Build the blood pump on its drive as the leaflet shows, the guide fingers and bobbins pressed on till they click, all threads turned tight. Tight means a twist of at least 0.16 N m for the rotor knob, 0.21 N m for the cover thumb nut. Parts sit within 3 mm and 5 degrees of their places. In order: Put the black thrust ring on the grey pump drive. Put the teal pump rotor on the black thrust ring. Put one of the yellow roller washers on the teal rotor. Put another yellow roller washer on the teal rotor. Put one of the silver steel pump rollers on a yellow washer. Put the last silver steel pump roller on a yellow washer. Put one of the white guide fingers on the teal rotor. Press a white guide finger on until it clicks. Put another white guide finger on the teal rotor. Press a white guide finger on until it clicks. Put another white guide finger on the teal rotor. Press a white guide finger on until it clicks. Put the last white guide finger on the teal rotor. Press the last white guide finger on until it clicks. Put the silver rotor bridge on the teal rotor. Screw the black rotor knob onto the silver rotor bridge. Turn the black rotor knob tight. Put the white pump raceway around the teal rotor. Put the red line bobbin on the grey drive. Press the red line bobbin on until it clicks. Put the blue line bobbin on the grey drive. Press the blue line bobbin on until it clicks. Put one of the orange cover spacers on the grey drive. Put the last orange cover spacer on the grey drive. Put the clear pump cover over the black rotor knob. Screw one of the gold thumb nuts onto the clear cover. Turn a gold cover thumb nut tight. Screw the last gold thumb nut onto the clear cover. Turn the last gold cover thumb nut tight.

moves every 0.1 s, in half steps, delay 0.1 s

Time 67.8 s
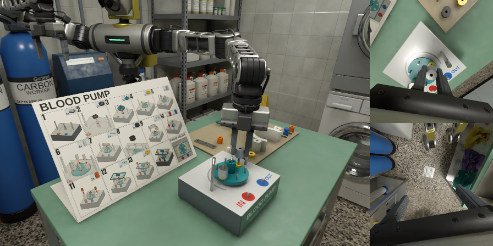C523 R375534481500600500595500470110e316491520 L537580382499600500597501474022e537517454

L500508500
L498510500
L498510500
L500510500
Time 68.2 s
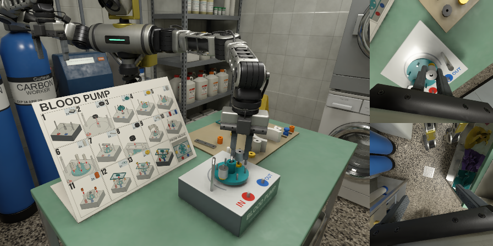C523 R375534481500600500595500470110e316491520 L537582382499600500597501474022e537518454

L500510500
L500510500
L500510500
L500510500
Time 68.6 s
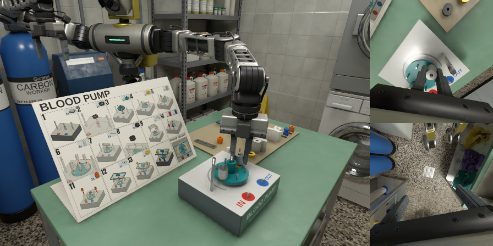C523 R375534481500600500595500470110e316491520 L537585382499600500597501475022e537519453

L500508500
hold
hold
L500500500500500500510
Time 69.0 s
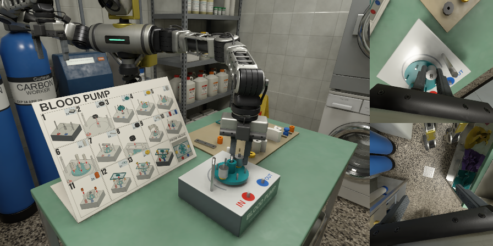C523 R375534481500600500595500470110e316491520 L537586382499600500597501474022e537520453

L500500500500500500507
hold
hold
L500496500
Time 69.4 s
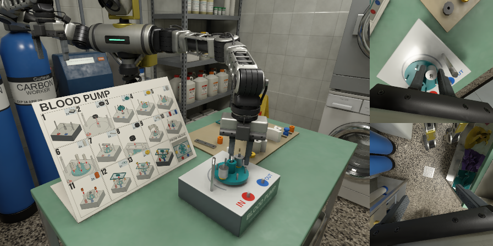C523 R375534481500600500595500470110e316491520 L537586382499600500597501474029e537520453

L500478500
L500458500
Re500500500 L500442500e502472502
L502430504500500500492
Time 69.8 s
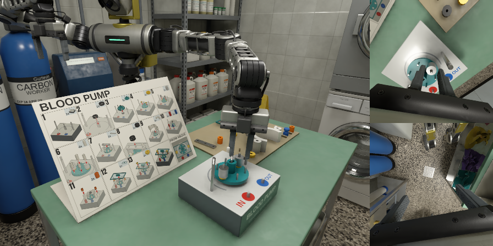C523 R375534481500600500595500470110e316491520 L537580382499600500597501474029e537518454

L507426520500496500500
L515432542500492500500
L526462569498488500500
L533498589496484500500
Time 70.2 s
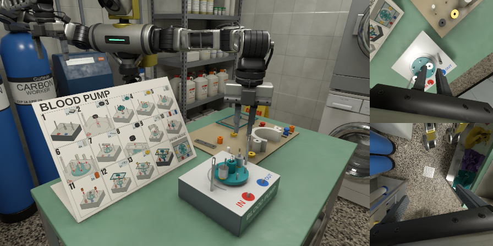C523 R375534481500600500595500470110e316491520 L540565388499600499598500478021e542512459

L535522597496482500500
L535532595496482502500
L535534595496482502500
L535534595496484500500
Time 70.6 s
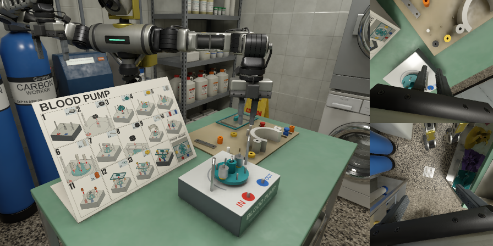C523 R375534481500600500595500470110e316491520 L547569409499600495600500492021e556517481

L535534595496484500500e521526603
L535534595496482500500e514526606
L533534595496482500500e503526602
L535534595496484500500
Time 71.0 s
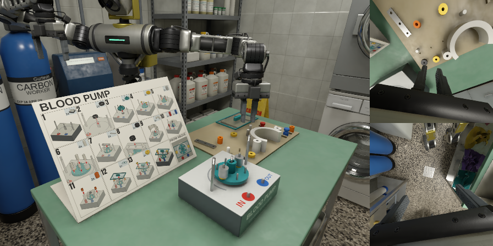C523 R375534481500600500595500470110e316491520 L555577431501600491600500505021e562522504

L535534593496484500500
L535534595498482500500
L535532593498484500500e475514593
L533534587496484498500e469516587
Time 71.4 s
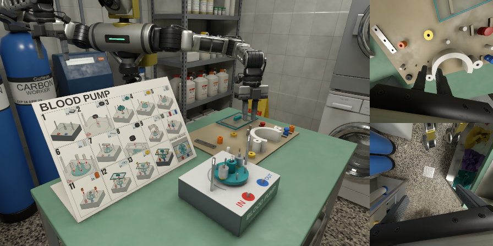C523 R375534481500600500595500470110e315491520 L563584452502599489598500518021e559526527

L526540567496488498500e472514563
L515546544498492500500e481508537
L509534520e491508516
L504516506
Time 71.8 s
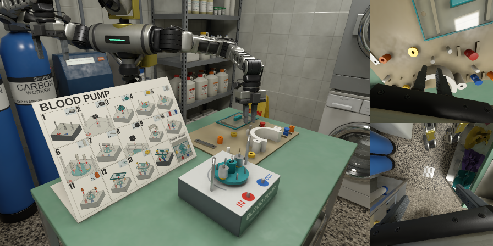C523 R375534481500600500595500470110e316491520 L568593465504599486596500526021e553529542

L500506502
L500504500
hold
hold
